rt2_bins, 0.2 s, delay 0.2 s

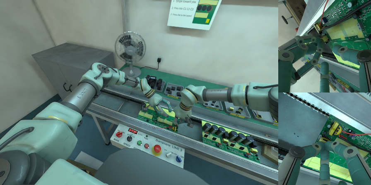R 527 -27 107, 1 0 -100, 4 100 0, 0, tips 0 -7 147, 7 4 147, -6 4 147. L 544 49 132, -18 -80 -58, 2 59 -81, 36, tips 0 26 146, 23 -13 147, -23 -13 147. Base. Head 22 42. Camera 105 75 680, 68 26 -68, 38 -93 3

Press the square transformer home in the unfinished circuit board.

0 128 128 126 128 128 128 255 128 128 128 128 128 128 128 128 128 128 128 128 128 128 128 191 128 128 128 128 128 128 128 128 128 128 128 128 128 128
